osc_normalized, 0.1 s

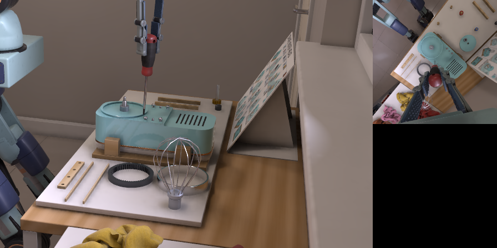R 458 -131 1031, -1 0 -100, 59 81 0, 31. Base. Camera 685 -1514 1366, -8 93 -35, 99 11 6

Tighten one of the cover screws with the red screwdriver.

[0.000, 0.000, 0.000, 0.007, -0.001, 0.310, 0.69, 0.000, 0.000, 0.000]
